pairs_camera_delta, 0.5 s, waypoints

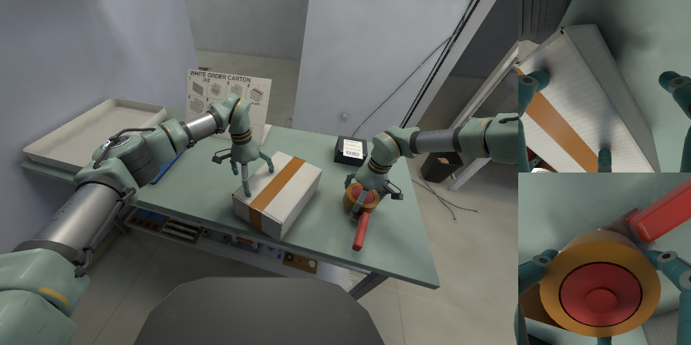R 349 90 715, -1 70 72, -100 -6 5, 99, tips 0 -62 146, 48 26 147, -48 27 146. L -25 18 696, 16 77 62, -79 -28 55, 130, tips 0 73 147, 64 -37 146, -63 -36 146. Base. Head 0 46. Camera 634, 0 -69 -72

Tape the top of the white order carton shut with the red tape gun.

R: position x=+1 y=+15 z=+17 rotation rx=+0.4 ry=+0.7 rz=-0.2 grip=+6 thumb thumb_x=+0 thumb_y=-4 thumb_z=+0 index index_x=+3 index_y=+2 index_z=+0 middle middle_x=-3 middle_y=+2 middle_z=+0 | L: position x=-1 y=+7 z=+8 rotation rx=+0.9 ry=-0.8 rz=+1.1 grip=-15 thumb thumb_x=+0 thumb_y=+1 thumb_z=+0 index index_x=-6 index_y=+10 index_z=+2 middle middle_x=+2 middle_y=+1 middle_z=+2 | base forward=+0 left=+0 turn_left=+0.0 | head pan=+0.1 tilt=+0.0
